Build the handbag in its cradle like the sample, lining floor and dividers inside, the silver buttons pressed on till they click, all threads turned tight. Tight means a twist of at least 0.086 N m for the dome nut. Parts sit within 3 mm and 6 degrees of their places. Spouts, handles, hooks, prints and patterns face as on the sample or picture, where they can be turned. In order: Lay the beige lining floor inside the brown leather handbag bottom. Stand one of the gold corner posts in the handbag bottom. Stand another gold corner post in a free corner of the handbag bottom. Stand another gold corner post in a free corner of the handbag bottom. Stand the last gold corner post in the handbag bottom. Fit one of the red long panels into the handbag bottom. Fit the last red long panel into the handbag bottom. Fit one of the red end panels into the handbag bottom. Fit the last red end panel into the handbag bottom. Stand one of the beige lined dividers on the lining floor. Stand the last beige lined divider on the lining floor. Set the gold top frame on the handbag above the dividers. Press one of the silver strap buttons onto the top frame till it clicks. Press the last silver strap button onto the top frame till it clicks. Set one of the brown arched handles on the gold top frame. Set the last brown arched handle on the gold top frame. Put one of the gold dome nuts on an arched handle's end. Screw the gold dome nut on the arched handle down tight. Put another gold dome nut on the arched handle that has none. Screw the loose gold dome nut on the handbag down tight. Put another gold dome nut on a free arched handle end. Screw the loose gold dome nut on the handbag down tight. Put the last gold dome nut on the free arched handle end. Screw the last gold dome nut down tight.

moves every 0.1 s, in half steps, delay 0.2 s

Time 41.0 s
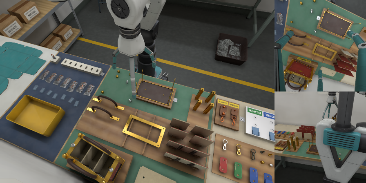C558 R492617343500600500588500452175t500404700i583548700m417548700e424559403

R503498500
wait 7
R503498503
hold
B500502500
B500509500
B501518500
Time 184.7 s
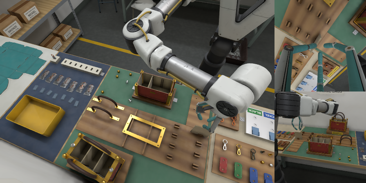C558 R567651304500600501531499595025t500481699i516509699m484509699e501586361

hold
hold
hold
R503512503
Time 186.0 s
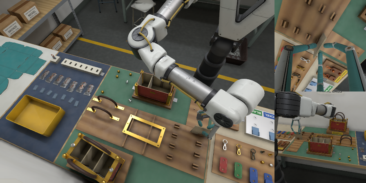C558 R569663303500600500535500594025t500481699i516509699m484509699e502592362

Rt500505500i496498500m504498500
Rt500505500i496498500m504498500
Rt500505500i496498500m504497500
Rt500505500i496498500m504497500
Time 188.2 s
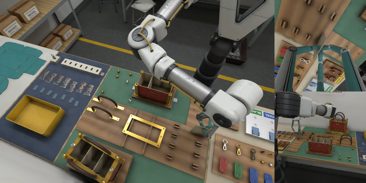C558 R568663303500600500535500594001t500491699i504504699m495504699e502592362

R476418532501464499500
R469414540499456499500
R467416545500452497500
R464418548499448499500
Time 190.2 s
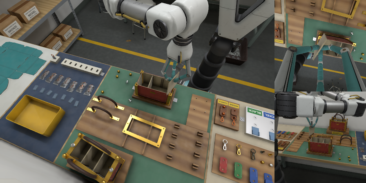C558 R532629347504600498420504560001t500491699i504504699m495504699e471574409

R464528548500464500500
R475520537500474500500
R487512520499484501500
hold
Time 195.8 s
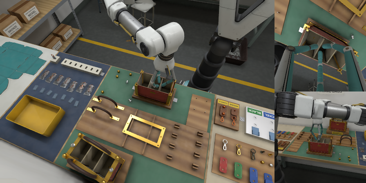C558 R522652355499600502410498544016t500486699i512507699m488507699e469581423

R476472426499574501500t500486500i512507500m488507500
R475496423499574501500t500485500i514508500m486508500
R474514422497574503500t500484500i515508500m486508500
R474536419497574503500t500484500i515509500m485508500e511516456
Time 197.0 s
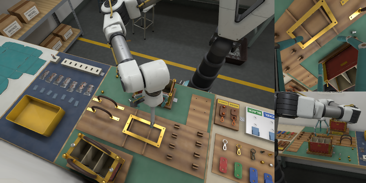C558 R508663318500600501510499599129t500429700i561535700m439535699e476590399

R490538469497536500500
R496520483
R500508492499510501500
hold
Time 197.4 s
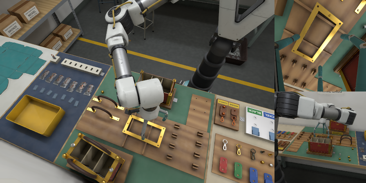C558 R506671312501600501535499594140t500424700i566538700m434538699e479593396

hold
hold
R501514501
R501528501
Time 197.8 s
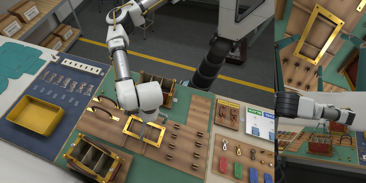C558 R506672310500600500539500592140t500424700i566538700m434538699e479594395

R501540501
R503540500
R503528500
hold
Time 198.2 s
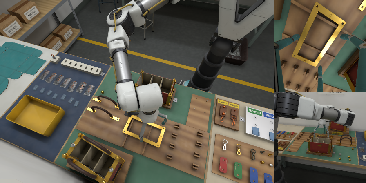C558 R506676310500600500539500592140t500424700i566538700m434538699e480595395

hold
Rt500503500i498499500m502499500
Rt500509500i493496500m507496500
Rt500507500i490494500m510494500
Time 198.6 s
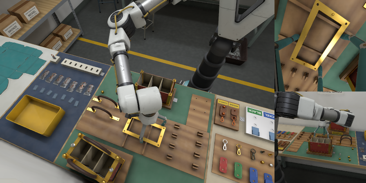C558 R506680310500600500539500592140t500423699i566538700m434538699e480597395

Rt500499500i490494500m511493500
Ri490492500m510492500
Rt500510501i497496501m502497501
Rt500520501i496495501m504495501
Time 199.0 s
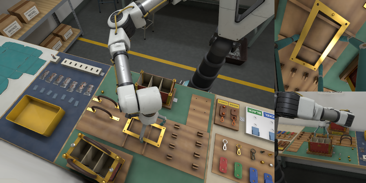C558 R506680310500600500539500592127t500423699i557535699m444534699e480597395

Rt500522502i485490501m515489501
hold
hold
hold
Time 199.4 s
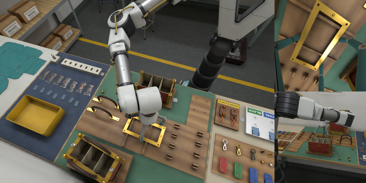C558 R506680310500600500539500592117t500426699i549535700m451535700e480597395

hold
R504480504
R505460510
R508432524
R513412539
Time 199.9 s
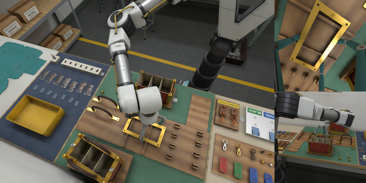C558 R506679311500600500539500592115t500426699i547535700m453534700e480597395

R518394554500498500500
R523384570
R526388587500496500500
R531398602
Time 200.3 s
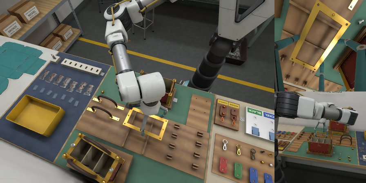C558 R507666317500600500539500592115t500426699i547535700m453534700e477592399

R535422616503496500500
R537442626
R540464634
R541480635503498500500e482476606
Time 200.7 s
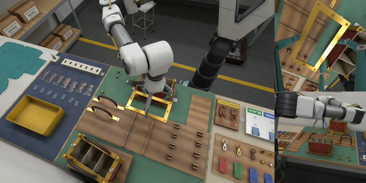C558 R512650332500600499537501593115t500426699i547535700m453534700e472585410

R541492630e488478602
R536502617501498499500e494478595
R530506592501498499500
R523508567
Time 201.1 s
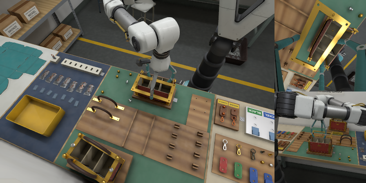C558 R518647354500600500536500593115t500426699i547535700m453534700e469582425

R516504539
R509502519
hold
hold
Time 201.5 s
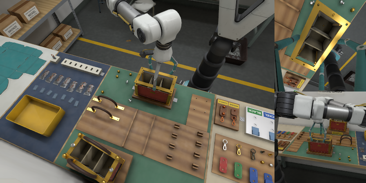C558 R521649364500600500535500594115t500426699i547535700m453534700e469580435

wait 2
R501498499
R501502499499498501500
R500506497497498503500
R501508499
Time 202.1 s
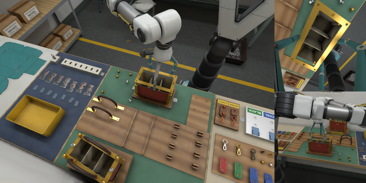C558 R521649365500600500535499594115t500426699i547535700m453534700e469580436

R501510499
R501510499
R503510500
R503510500
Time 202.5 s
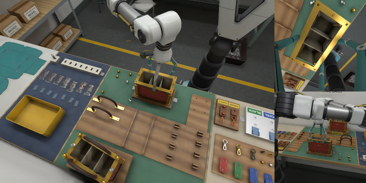C558 R521651364499600499534501594115t500426699i547535700m453534700e469581436

R504510501
R503512500
R503512500
R503512500
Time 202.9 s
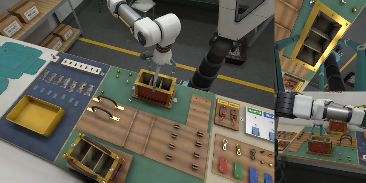C558 R521653364499600499534501594115t500426699i547535700m453534700e469581436

hold
R503504500
hold
hold
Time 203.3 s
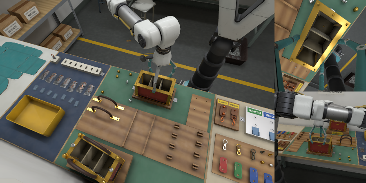C558 R521655364499600499534501594114t500426699i547535700m454534700e470582436

hold
Ri493490500m506490500
Rt500513501i500494500m500494500
Rt500504501i511500500m489501500
Rt500497500i518505499m481505499
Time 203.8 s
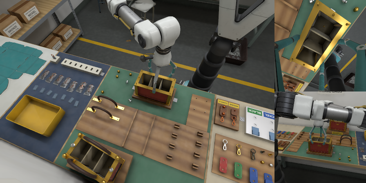C558 R521655364499600499534501594114t500426699i546535700m454534700e470582436

Rt500496501i519504499m481505499
Ri514502499m486502499
Rt500499500i505500499m495500499
Ri500499500m500499500
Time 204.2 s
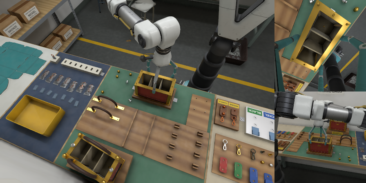C558 R521655364499600499534501594138t500423699i564539700m436539700e470582436

Ri498499500
Rm502500500
Rm501500500
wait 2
R504480501
R500462500
R481442494500502500500
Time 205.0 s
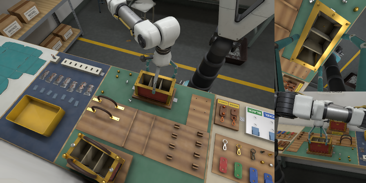C558 R521655364499600499534501594143t500422699i567539699m433539699e470582436

R457434488500506500500
R425436478500510500500
R398442469500514500500t500503500i497499500m503498500
R381452461500516500500t500509500i492496500m508495500
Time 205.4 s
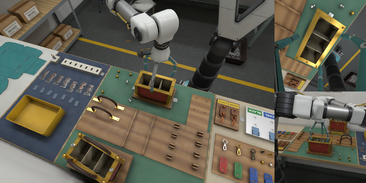C558 R515645362499600499537501593143t500422699i567539699m433539699e469578438

R372462459500518500500t500512500i489494500m511494500
R371482460500520500500t500512500i489494500m511494500
R375506462500522500500t500512500i489494500m511494500
R394546468499522501500t500512500i489494500m511493500
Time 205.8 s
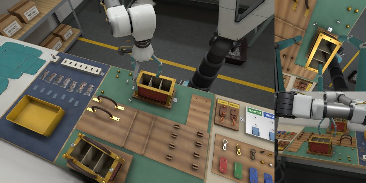C558 R498640357500600500544500590120t500433699i558533699m443533699e469576440

R422584475500522503500t500512500i489494500m511494500e501514499
R456616486500522503500t500512500i489494500m511494500
R480630492500520503500t500512500i490494500m511494500
R496630499499518501500t500512500i490494500m510494500
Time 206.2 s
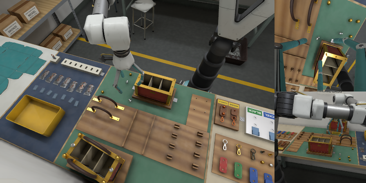C558 R481647352500600500555500584088t500450699i544525699m457525699e469576440

R501620501499516501500t500512500i490494500m510494500
R503598503499512501500t500512500i490494500m510494500
R503574503500510500500t500512500i490494500m510494500
R503544500t500511500i490494500m510494500
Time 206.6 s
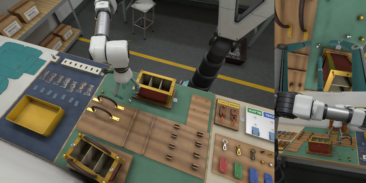C558 R479668351500600500563500578056t500466699i530518699m470517699e470582439

Rt500505500i496498500m504498500
Rt500503500i496498500m504498500
Rt500503499i497498499m503498499
Rt500508498i491495498m509495498
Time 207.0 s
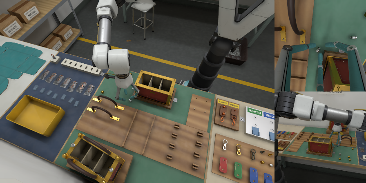C558 R479676351500600500565500576033t500478699i520512699m481511699e470585438

Rt500501500i500499500m500499500
Rt500503499i495497499m505497499
Rt500496501i503502501m496502501
R507504501m497502501
R515514498
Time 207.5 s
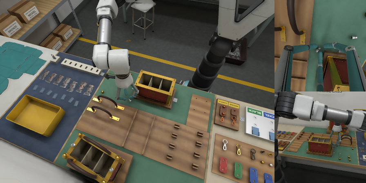C558 R479676351500600500565500576022t500483698i515509698m485508698e470585438

R520526499
R515532498
R510528498
R506516500
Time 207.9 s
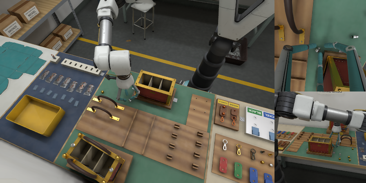C558 R481678351500600500565500576028t500480699i517510699m483510699e470586437

hold
hold
Rt500504500i497498500m504498500
R501498501
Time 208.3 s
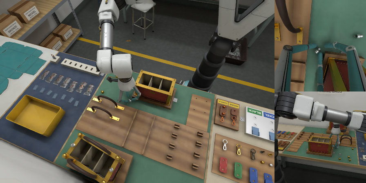C558 R482682351500600500565500576028t500480699i517510699m483510699e471588436

Rt500504500i497498500m504498500
Rt500504500i497498500m504498500
Rt500504500i497498500m504498500
Rt500504500i497498500m504498500
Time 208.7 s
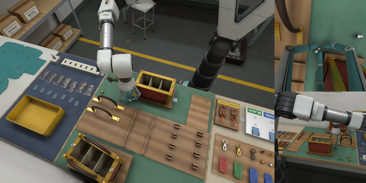C558 R482682351500600500565500576020t500484699i514509699m486508699e471588436

Rt500504500i497498500m504498500
Rt500504500i497498500m504497500
Rt500499500i497498501m500499500
Ri497498501
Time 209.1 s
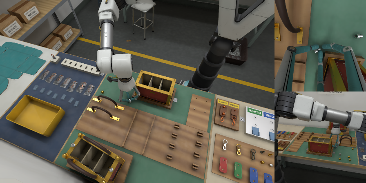C558 R482682351500600500565500576012t500489699i511506699m489507700e471588436

Ri496498500
Ri495497500
Ri495497500
Rt500504499i495497498m506497498
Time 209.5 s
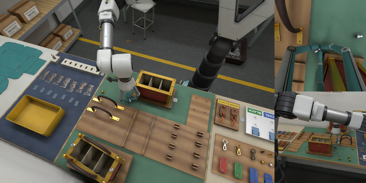C558 R481682351500600500565500576010t500487700i507504700m489506700e471587437

hold
Rt500505499m506496498
Ri496498498
hold
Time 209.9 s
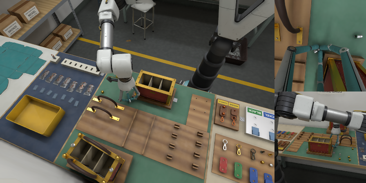C558 R481682351500600500565500576006t500488699i504502699m490506699e471588437

hold
R503480500
R503460500504502498500
R503428497510508498500
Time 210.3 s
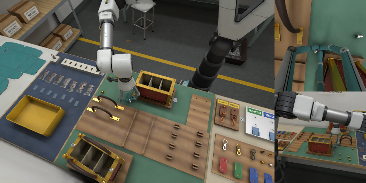C558 R481682351500600500565500576005t500489699i504502699m490506699e471588437

R503404497518512495500
R507380493525516493500
R514368494531518493500
R539370493534520493500
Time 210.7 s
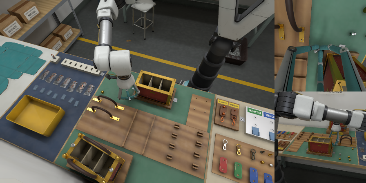C558 R481673351501600504568496574005t500489700i504502699m490506699e470586435

R569386493538522494500e502480409
R602416493538522494500e506476402
R624446492539522495500e508466399
R637470493535520497500e512458398
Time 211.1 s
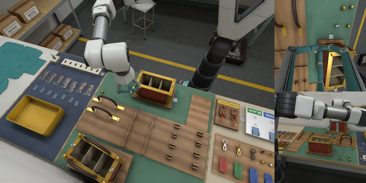C558 R486653351507598521575481564005t500489700i504502699m490506699e470583424

R641486494535518497500e517456399
R643492495534518499500t500504498i497499499m505495498e522456399
R643496495534518499500e529460397
R643496495533518500500e537478398
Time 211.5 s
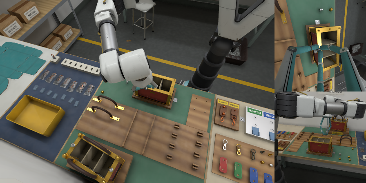C558 R510646351513590541581467548005t500489699i504502699m490506699e472575403

R646496495533516500500e545500398
R646500495533516500500e550518404
R644508496534516501500e558516401
R634532495538518503500e565534405
